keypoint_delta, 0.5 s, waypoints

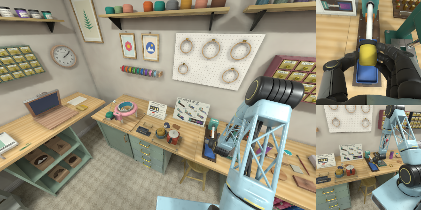R 503 851 569, 30 72 63, 90 0 -43, 46, tips 0 -36 175, 30 29 178, 0 33 178, -30 26 177. Base. Camera 967, 0 59 81, 100 0 0

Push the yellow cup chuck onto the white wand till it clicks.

R501505499514499495487499508t500528491i500486496m500485496r500486496
